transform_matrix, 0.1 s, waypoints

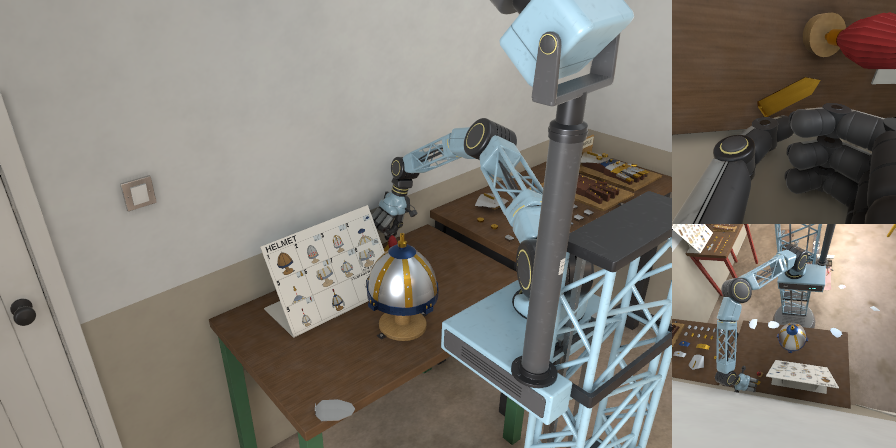R 916 -227 59, 12 21 -97, 0 98 21, 0, tips 0 0 176, 30 14 133, 0 14 132, -30 14 133. Base. Camera -583 1009 1200, 73 -48 -49, -58 -81 -6
matrix: -0.993 -0.004 0.118 0.916 0.021 0.977 0.212 -0.227 -0.116 0.213 -0.970 0.059; gripper: 0.000; thumb: 0.000 0.000 0.176; index: 0.030 0.014 0.133; middle: 0.000 0.014 0.132; ring: -0.030 0.014 0.133
base: 0.000 0.000 0.000

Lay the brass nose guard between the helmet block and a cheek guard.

matrix: -0.993 0.000 0.115 0.916 0.025 0.975 0.222 -0.227 -0.113 0.223 -0.968 0.034; thumb: 0.000 -0.001 0.175; middle: 0.000 0.016 0.133; ring: -0.030 0.014 0.132
